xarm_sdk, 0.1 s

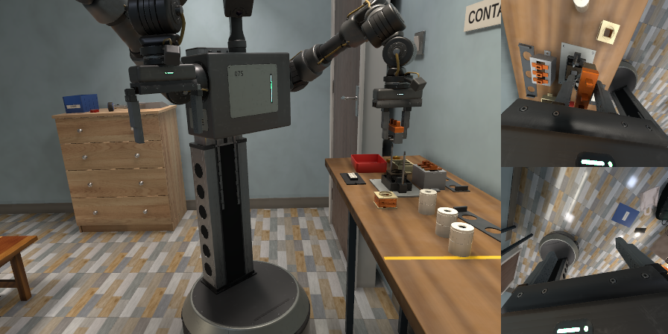R 448 -473 1064, 0 0 -100, 0 -100 0, 110. L 586 103 987, -1 0 -100, -69 -73 0, 37. Base. Camera 1037 -747 1160, -76 60 -27, 63 78 -5
right.set_servo_cartesian([448.1, -472.6, 1064.1, -180.0, 0.0, 0.0])
right.set_gripper_position(850)
left.set_servo_cartesian([585.6, 103.4, 986.5, 179.9, 0.3, -43.3])
left.set_gripper_position(284)
base.move(0.0, 0.0, 0.0)

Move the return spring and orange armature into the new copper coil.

right.set_servo_cartesian([447.7, -472.4, 1064.1, -180.0, 0.0, 0.0])
left.set_servo_cartesian([590.0, 80.7, 970.7, 179.9, 0.0, -43.3])
left.set_gripper_position(0)
